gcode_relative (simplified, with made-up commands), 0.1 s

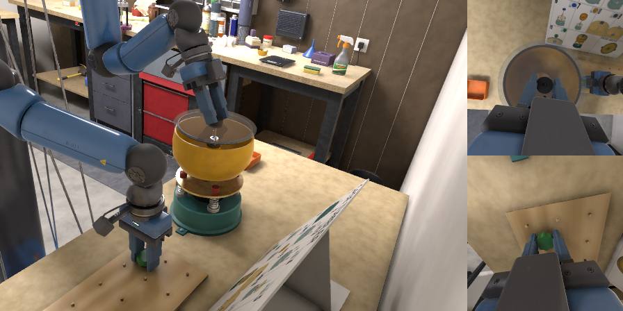R 528 -61 26, 0 0 -100, 100 -1 0, 32. L 519 174 273, 50 -5 -86, -9 -100 0, 33. Camera 904 -464 572, -40 79 -47, 85 51 12

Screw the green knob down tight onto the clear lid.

T1 G91 G1 X0.0 Y0.0 Z0.0 A0.0 B0.0 C0.0 S0.2
T2 G91 G1 X-0.4 Y-0.7 Z-4.9 A0.0 B0.0 C0.0 S0.3
